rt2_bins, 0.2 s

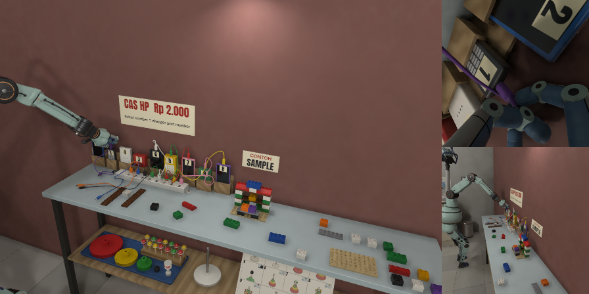R 612 -401 145, 73 -17 -66, 64 -14 75, 16, tips 0 29 102, 8 5 129, -9 4 129. Base. Camera -873 -1182 829, 91 12 -39, 14 -99 4

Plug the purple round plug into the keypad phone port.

0 128 129 129 128 128 128 247 128 102 150 143 136 138 114 137 138 128 128 128
